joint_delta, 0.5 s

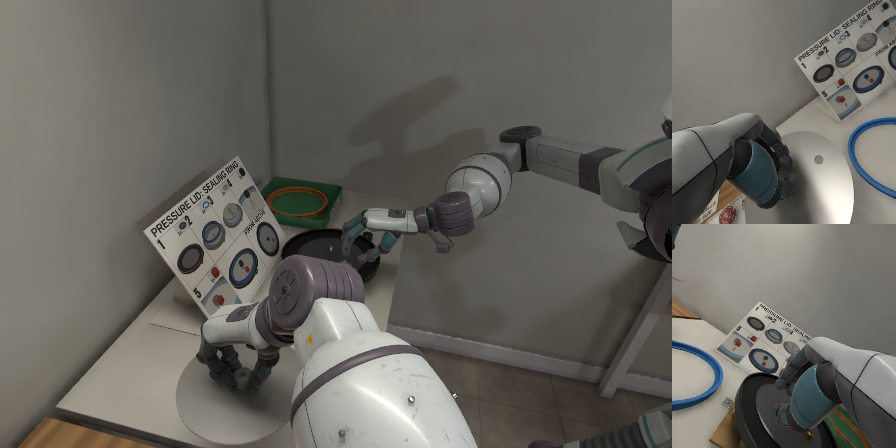R joints 94 63 -85 136 5 -68 84, 671 -164 134, 51 5 -86, 85 10 51, 23, tips 21 36 153, 34 79 155, 9 80 154. L joints 97 65 -63 117 58 -74 48, 726 300 199, 4 -1 -100, -100 4 -4, 17, tips 21 -39 153, 33 -78 154, 8 -74 154. Torso joints 442. Camera 485 671 730, 24 -82 -52, -95 -30 5

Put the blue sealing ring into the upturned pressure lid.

R540392468462658540385501t500500501i500501500m500500500 L500500500500501500500485t503479494i498514495m500509496
